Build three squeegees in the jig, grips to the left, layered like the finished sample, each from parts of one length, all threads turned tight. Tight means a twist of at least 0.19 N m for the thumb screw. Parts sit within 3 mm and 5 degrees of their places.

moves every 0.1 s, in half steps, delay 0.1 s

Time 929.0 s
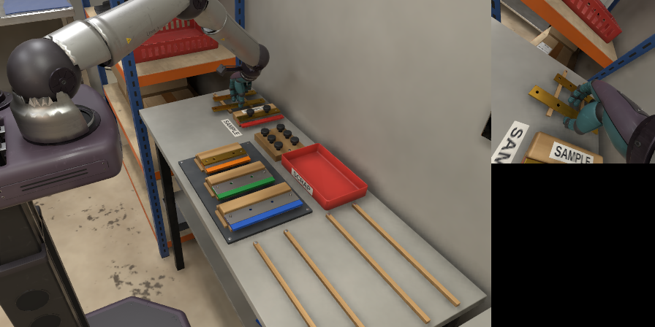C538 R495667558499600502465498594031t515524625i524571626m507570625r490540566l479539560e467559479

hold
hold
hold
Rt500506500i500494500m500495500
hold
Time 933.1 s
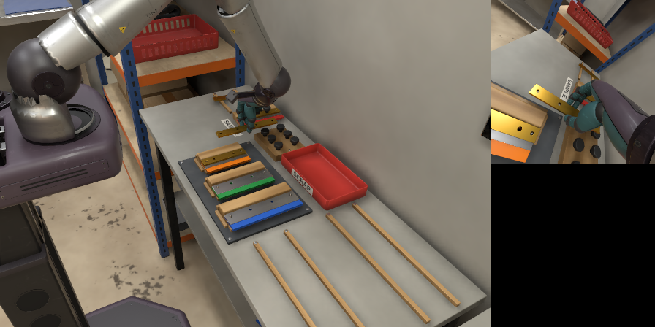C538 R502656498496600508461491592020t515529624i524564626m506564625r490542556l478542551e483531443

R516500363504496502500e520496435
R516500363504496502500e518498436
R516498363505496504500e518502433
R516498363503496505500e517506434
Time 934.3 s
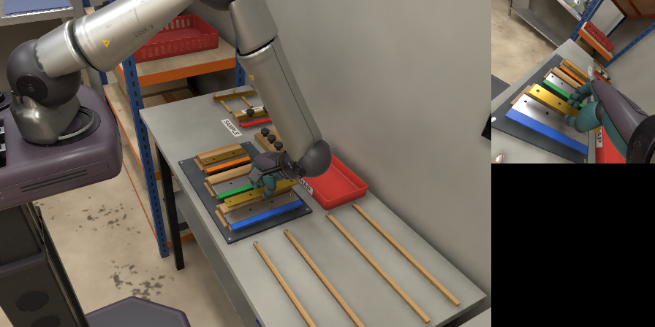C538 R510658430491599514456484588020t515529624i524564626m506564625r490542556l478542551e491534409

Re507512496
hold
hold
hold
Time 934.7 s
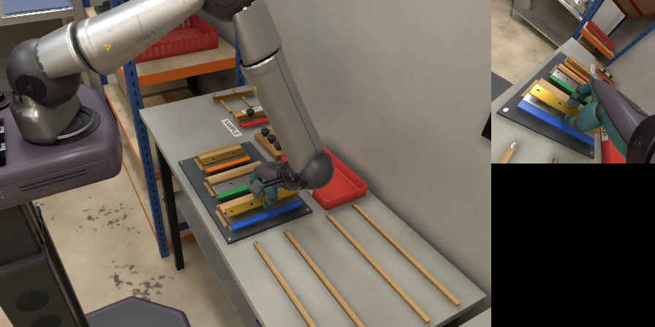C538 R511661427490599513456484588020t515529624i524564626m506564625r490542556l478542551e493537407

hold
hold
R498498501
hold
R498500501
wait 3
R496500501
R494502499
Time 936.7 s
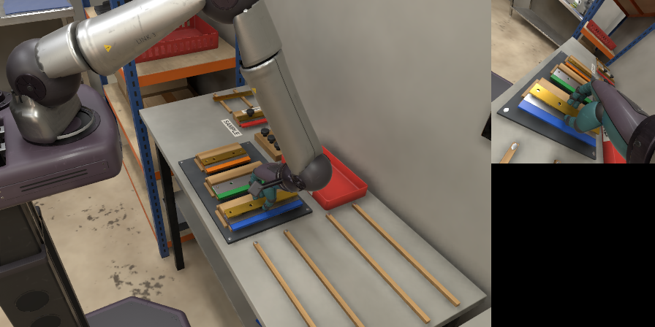C538 R510662427491599513456484588021t516528625i524564625m507564625r490543556l478542551e493538407

hold
Ri500503500
Rr500498503l500499501
Rt499500500r500499506l501498505
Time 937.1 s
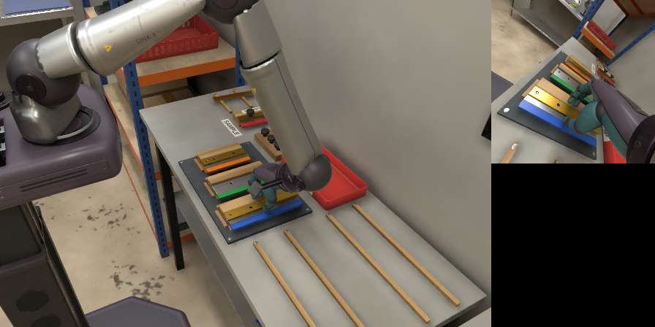C538 R510663427491599513456484588030t516524625i524569625m507569625r490542556l478542551e493538407

Rr500499505l500498504
R498494501499500498500l501498506
R496476512497500495500r500500502
R493460526493500493500r500500502l501500504
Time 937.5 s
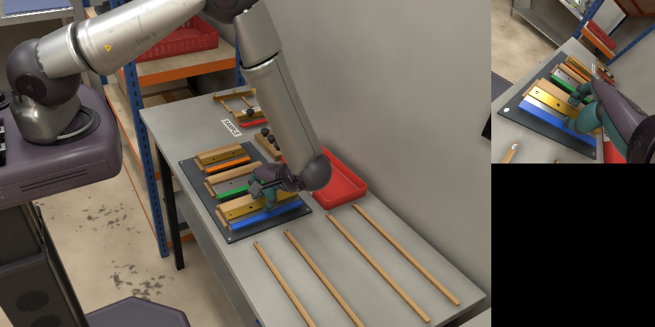C538 R510662427491599513456484588030t515524625i524569625m507569625r490540561l478540556e493537407

R489458545482500488500r500500502l500500502
R487470556477500484500r500500502
R489484545481500486500r500500502
Rr500500502
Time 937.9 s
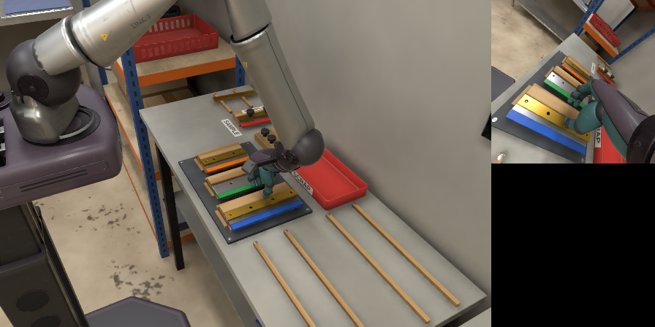C538 R509656433497600505455495589030t515524625i524569625m507569625r490540564l479539559e488528414

hold
hold
hold
R515500497501510502500e506508501
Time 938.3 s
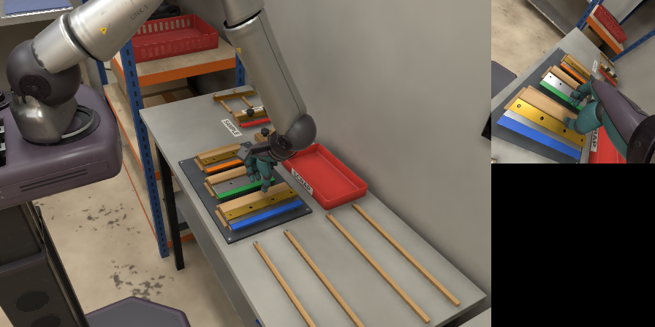C538 R509656436501600500455500589030t515524625i524569625m507569625r490540566l478539559e486525417

R536500496504524502500e509514492
R543500493508546505500e508512476
R541498493511560502500
R533498493513570501500
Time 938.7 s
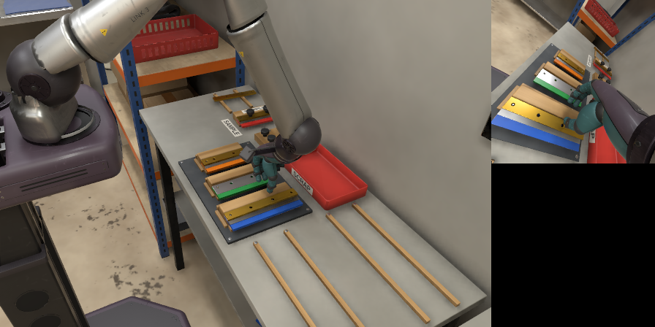C538 R514656436499600502467498594030t515524625i524569625m507569625r490540566l478539559e487527415

R532498494514572500500
R532498494513574498500
R532500494513574498500e493496449
R532498494512574497500e493496452
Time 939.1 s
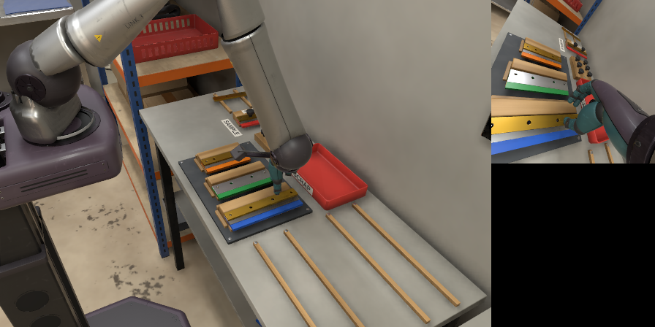C538 R520656435501599510510490599030t515524625i524569625m507569625r490540566l478539559e487526406

R530498495513574494500e493498457
R530498495512572492500
R528500496512572492500e502502499
R528502499509572492500e509504551
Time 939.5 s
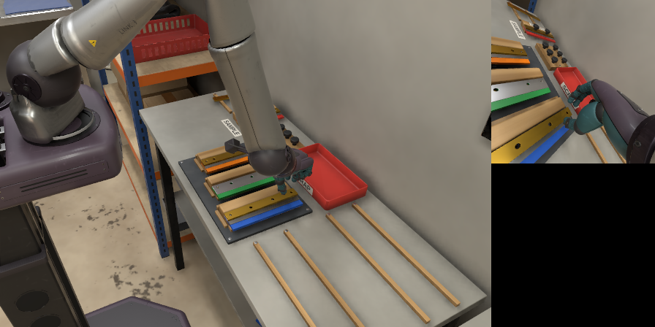C538 R526655434510598516552481583030t515524625i524569625m507569625r490540566l478539559e485526398

R529504498508572490500e513506594
R531514496503560491500e518518601
R530524495502546492500e520532590
R521532496500526493500e519538566
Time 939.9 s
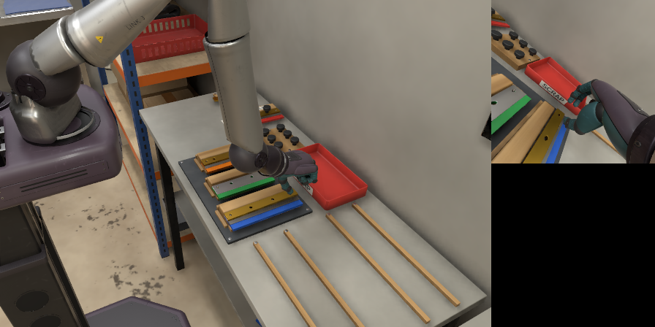C538 R532657434520597515581475553030t515524625i524569625m507569625r490540566l478539559e488527409

R511532498e517538548
R501522502e511526538
Re504514531
R496502505e500506529
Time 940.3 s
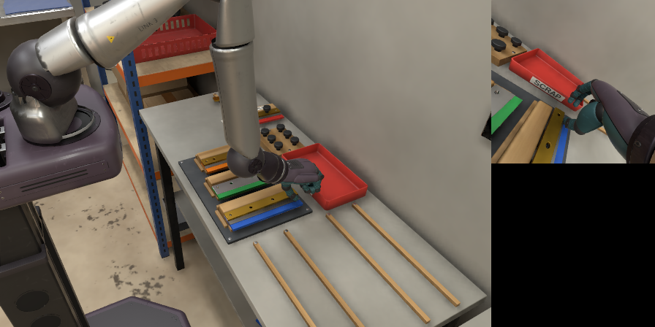C538 R535662433524596513586472543030t515524625i524569625m507569625r490540566l478539559e491533418

R496502505e500506529
R496502505t501499500e499508532
R496502505t502499500e499506527
Re499504520
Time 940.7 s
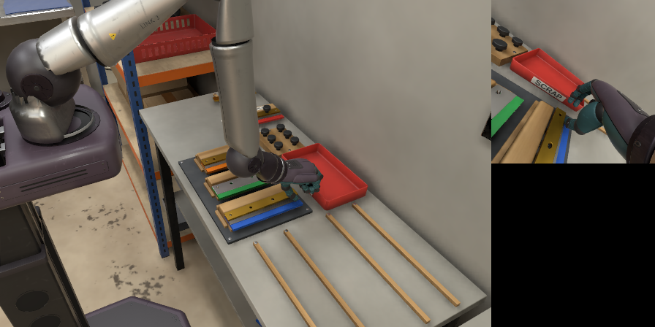C538 R535662434525596512586472544029t514525624i524569625m507569625r490540566l478539559e490534423

hold
R497500499t502498500e500504512
R499500498e500504514
R501494497e496500519
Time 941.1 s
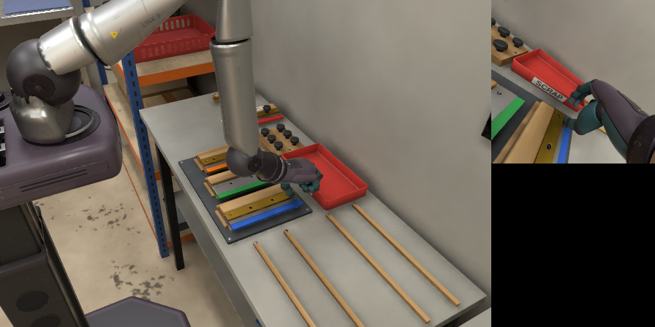C538 R535662434525596512586472544029t515525624i524569625m507569625r490540566l478539559e490534426

R499486498t501498501e491494520
R497476499e486484523
R497470499t499500500e483480521
Rt499501500e488484515
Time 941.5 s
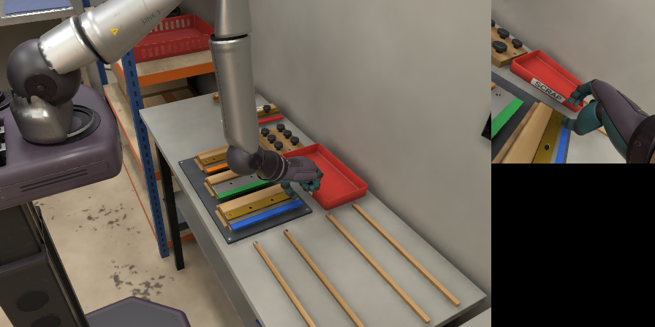C538 R535660434525596512586472544031t516523625i524569625m507569625r490540566l478539559e489533430

R499488498
R499496498
hold
hold
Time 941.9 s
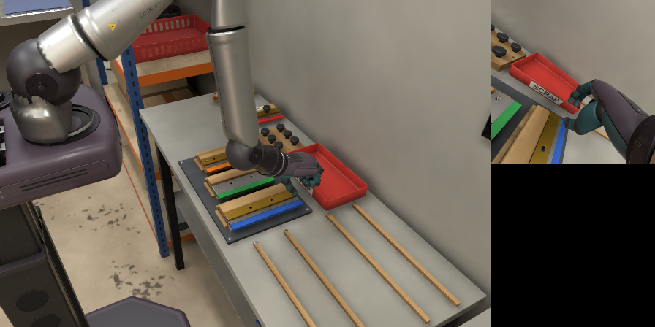C538 R535658434525596512586472544030t515524625i524569625m507569625r490540566l478539559e487531431

R476492504501492502500e493496514
R457486507499480503500e488492525
R451486508496460505500e490490514
R458492508494440509500
R461498506490428511500
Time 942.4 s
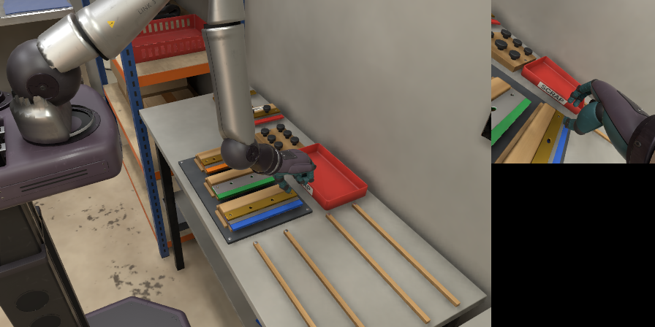C538 R529656435522597514580474553030t515524625i524569625m507569625r490540566l478539559e486530434

R463498502488424510500
R463498502487422509500
R463498505487422509500
R464500507487422506500
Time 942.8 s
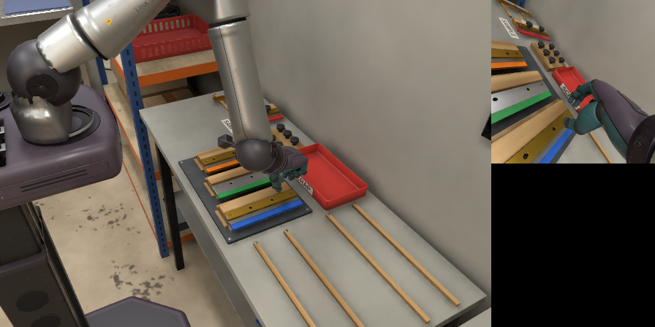C538 R523656437510598515550482585030t515524625i524569625m507569625r490540566l478539559e486530432

R464500507486422504500
R464500507485422503500
R462498508485424503500
R458498508486426500500
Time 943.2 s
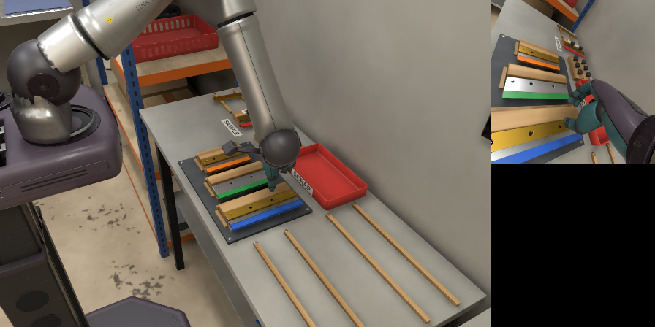C538 R516656438501600508505492599030t515524625i524569625m507569625r490540566l478539559e486531436

R456498509487432499500
R467498507492454498500
hold
R494500499
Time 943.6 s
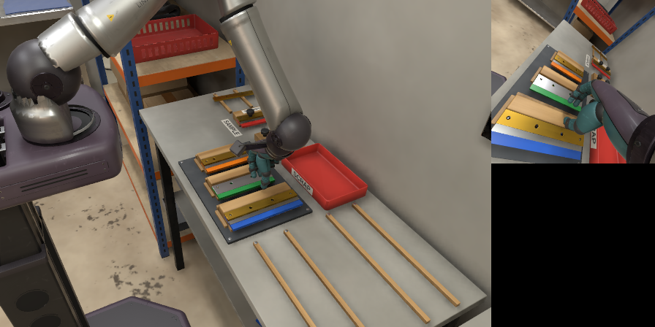C538 R509656439500600501465499594030t515524625i524569625m507569625r490540566l478539559e483531442

hold
hold
hold
hold
R494498528t500499500i500501500m500501500
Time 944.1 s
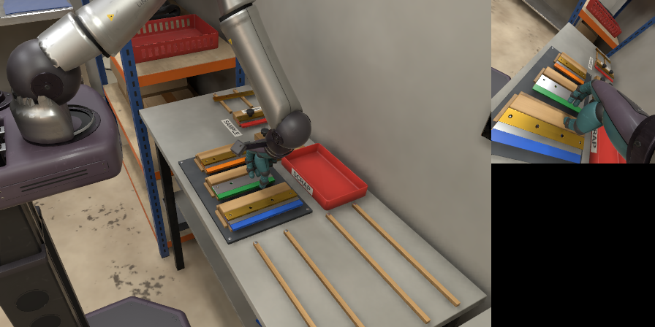C538 R508656439500600500463500593030t515524625i524569625m507569625r490540566l478539559e483531442

R489498557e482496531
R485498594e471494547
R482498615e466494553
R480498627e462494556
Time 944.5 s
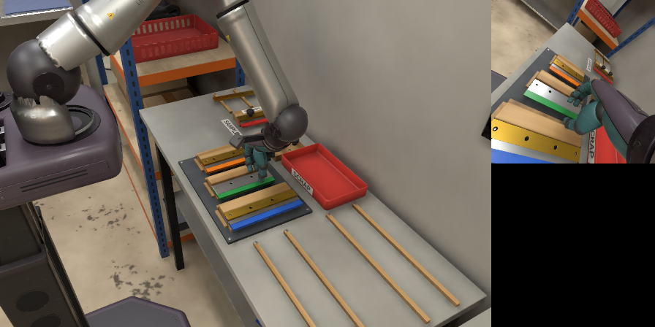C538 R507656448500600500463500593032t515523625i524570626m507570625r490540566l478539559e480530447

R481498632e461496554
R479498633e463500553
R479498633503500501500e463504550
R479498633e465508549
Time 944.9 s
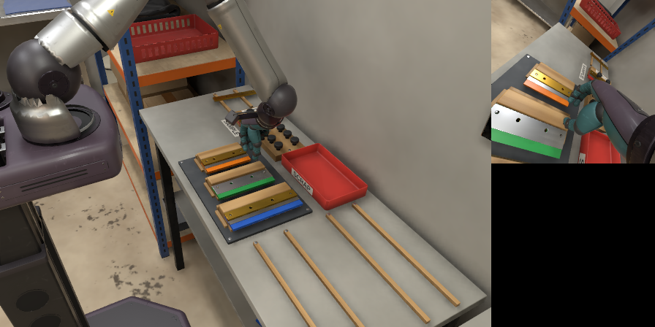C538 R504656471500600500463500593032t515523625i524570626m507570625r490540566l478539559e473529456

R478498631e465512549
R480498630e465514549
R480498630e467518545
R481498632e467524545
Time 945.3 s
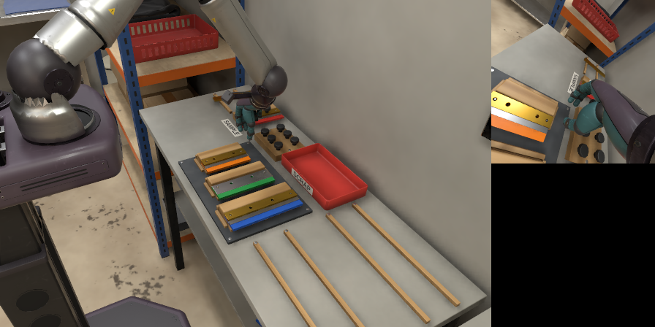C538 R501656495499600500463499593032t515523625i524570626m507570625r490540566l478539559e467531465

R481498632e467528545
R480498630e468534547
R481496632e470538546
R480498630e470546546
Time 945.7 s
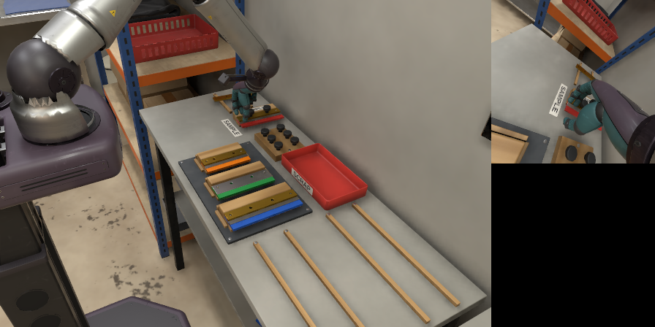C538 R498656519499600500463499593032t515523625i524570626m507570625r490540566l478539559e461535474

R478498631503500501500e471552543
R480498630e474558541
R480498630e476566540
R481500629e476576537
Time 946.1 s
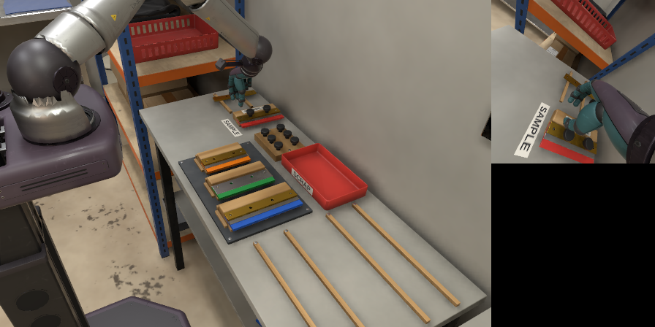C538 R494656543498600501463499593032t515523625i524570626m507570625r490540566l478539559e456544482

R482504626
R483518614
R485532591
R490542559
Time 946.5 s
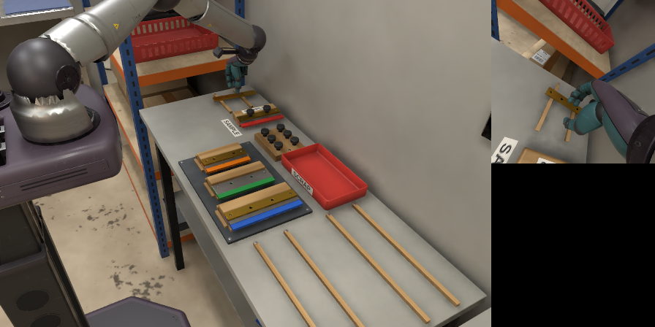C538 R491657566498600501463499593032t515523625i524570626m507570625r490540566l478539559e453559488

R494542530
R498530511
hold
hold
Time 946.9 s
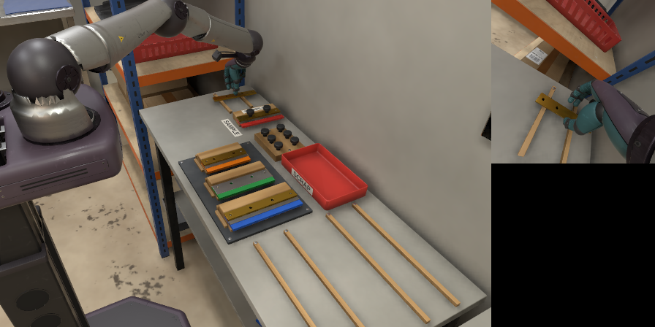C538 R490664574498600501463499593032t515523625i524570626m507570625r490540566l478539559e454573488

R499498496
hold
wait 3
R499498496
R500496493
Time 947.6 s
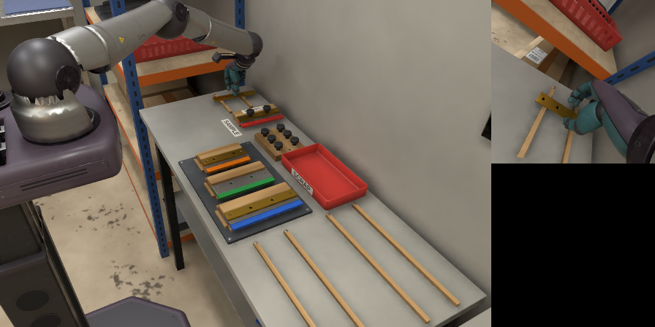C538 R490665574499600501463498593032t515523625i524570626m507570625r490540566l478539559e454574488

hold
hold
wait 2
R501504497502500499500
R501510497
